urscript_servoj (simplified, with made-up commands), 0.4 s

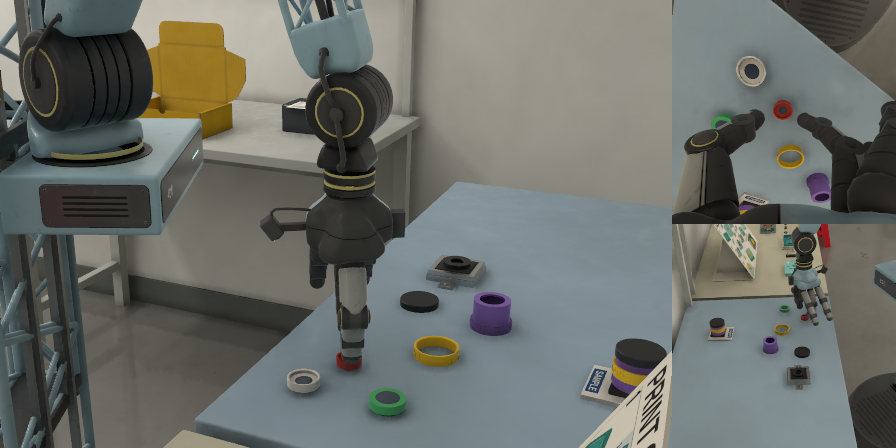R joints 44 25 14 140 -15 17 -112, 414 -207 52, 0 3 -100, -9 100 3, 44, tips 0 -39 176, 30 123 158, 0 29 177, -30 123 158. Torso joints 484. Camera 402 -1129 507, 0 94 -33, 100 1 1
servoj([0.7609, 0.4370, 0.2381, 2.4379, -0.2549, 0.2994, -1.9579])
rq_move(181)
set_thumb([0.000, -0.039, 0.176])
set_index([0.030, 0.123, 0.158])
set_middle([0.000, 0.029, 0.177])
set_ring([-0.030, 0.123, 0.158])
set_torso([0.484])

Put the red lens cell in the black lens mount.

servoj([0.7521, 0.4428, 0.2292, 2.4398, -0.2609, 0.2894, -1.9508])
rq_move(180)
set_thumb([0.000, -0.036, 0.176])
set_index([0.030, 0.125, 0.157])
set_middle([0.000, 0.033, 0.178])
set_ring([-0.030, 0.125, 0.157])
